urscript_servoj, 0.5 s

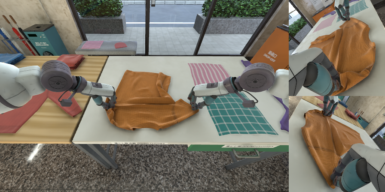R joints 111 78 -88 126 91 -46 -17, 581 -260 821, 1 1 -100, 50 86 1, 0, tips 20 55 152, 32 63 155, 7 63 153. L joints 114 70 -91 129 82 -47 -1, 577 178 823, -1 0 -100, -50 87 0, 0, tips 19 -56 151, 28 -66 154, 5 -60 154. Torso joints 327. Base. Head 0 48. Camera 244 0 1275, 67 0 -74, 0 -100 0
servoj([1.9382, 1.3644, -1.5406, 2.1919, 1.5929, -0.8054, -0.2883]) # right
rq_move(255) # right
set_thumb([0.020, 0.055, 0.152]) # right
set_index([0.032, 0.063, 0.155]) # right
set_middle([0.007, 0.063, 0.153]) # right
servoj([1.9913, 1.2196, -1.5912, 2.2468, 1.4275, -0.8256, -0.0189]) # left
rq_move(255) # left
set_thumb([0.019, -0.056, 0.151]) # left
set_index([0.028, -0.066, 0.154]) # left
set_middle([0.005, -0.060, 0.154]) # left
set_torso([0.327])
set_base([0.000, 0.000, 0.0000])
set_head([0.0026, 0.8384])

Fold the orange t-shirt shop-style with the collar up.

servoj([1.9381, 1.3633, -1.5415, 2.1911, 1.5899, -0.8063, -0.2866]) # right
set_thumb([0.026, 0.083, 0.138]) # right
set_index([0.028, 0.042, 0.145]) # right
set_middle([0.007, 0.056, 0.149]) # right
servoj([2.0224, 1.2629, -1.6263, 2.2402, 1.4757, -0.8104, -0.0856]) # left
rq_move(254) # left
set_thumb([0.025, -0.083, 0.139]) # left
set_index([0.029, -0.046, 0.145]) # left
set_middle([0.007, -0.052, 0.149]) # left
set_torso([0.326])
set_base([0.000, 0.000, 0.0001])
